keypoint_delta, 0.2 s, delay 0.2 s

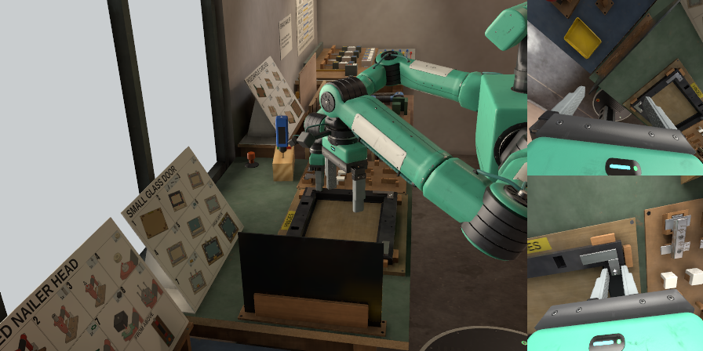R 140 779 1654, 0 100 0, 24 0 97, 24. L 138 513 1037, 1 100 0, -33 0 94, 110. Base. Camera 821, -2 41 91, 100 6 0

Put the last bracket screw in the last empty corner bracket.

R502487501499500500499500500 L500500500 B500500500
